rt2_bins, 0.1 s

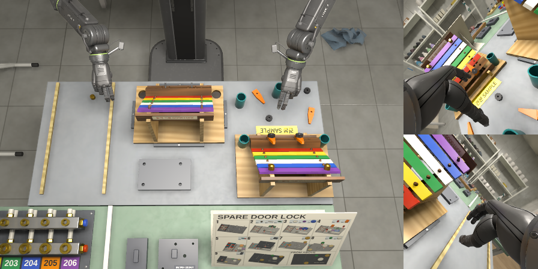R 503 -237 151, 28 -2 -96, 95 17 28, 36, tips 13 15 105, 20 64 106, 5 63 106, -8 34 56, -17 33 50. L 512 371 152, 10 0 -100, -98 20 -10, 81, tips 13 11 103, 20 -89 104, 6 -90 105, -8 -33 56, -18 -33 50. Base. Camera 1049 79 1246, -34 1 -94, 1 100 0

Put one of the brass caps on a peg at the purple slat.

0 125 111 119 129 137 131 141 128 128 128 128 128 128 128 128 128 128 128 128 128 128 128 128 128 128 128 128 128 0 128 128 128 128 128 128 128 128 128 128 128 128 128 128 128 128 128 128
